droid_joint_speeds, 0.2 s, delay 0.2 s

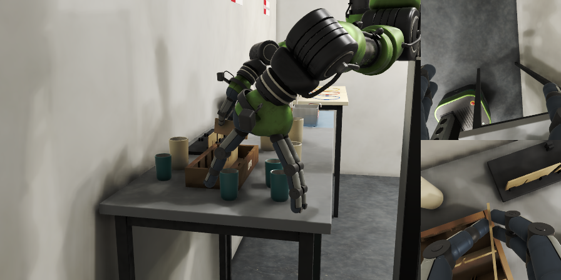R joints -23 -11 104 7 -47 127, 487 -96 126, 41 -27 -87, -46 -89 6, 0, tips 0 -9 145, 12 7 147, -12 7 147. L joints 57 12 81 45 -83 94, 426 589 137, 13 5 -99, 89 -44 10, 126, tips 0 75 145, 12 -74 147, -12 -74 147. Torso joints 832. Base. Camera 452 1235 355, 6 -98 -21, -100 -5 -2

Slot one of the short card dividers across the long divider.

[-0.08, 0.04, -0.07, 0.09, 0.02, -0.13, 1.00, 0.000, 0.000, 0.000, 0.000, 0.000, 0.000, 0.000, 0.000, 0.000, 0.00, -0.01, 0.01, 0.00, 0.00, 0.00, 0.00, 0.000, 0.000, 0.000, 0.000, 0.000, 0.000, 0.000, 0.000, 0.000, 0.000, 0.000, 0.000, 0.00]
